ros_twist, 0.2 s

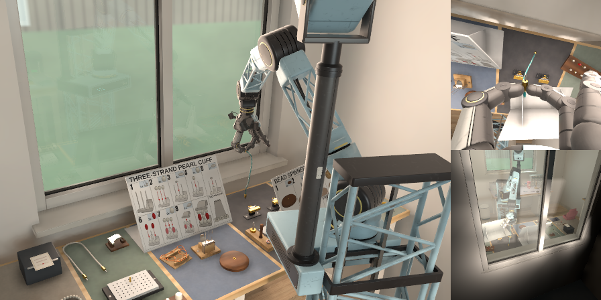R 722 161 288, 3 -4 -100, 51 -86 5, 3, tips 0 -16 158, 30 114 166, 0 11 160, -30 114 166. Camera -957 645 1054, 89 -21 -40, -21 -98 4

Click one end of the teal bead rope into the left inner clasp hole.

twist: {linear: {x: -0.123, y: -0.232, z: -0.062}, angular: {x: -0.07, y: -0.05, z: -0.26}}
gripper: {position: 0.000}
thumb: {thumb_x: 0.000, thumb_y: 0.005, thumb_z: 0.000}
index: {index_x: 0.000, index_y: -0.014, index_z: 0.006}
middle: {middle_x: 0.000, middle_y: -0.005, middle_z: -0.005}
ring: {ring_x: 0.000, ring_y: -0.014, ring_z: 0.006}
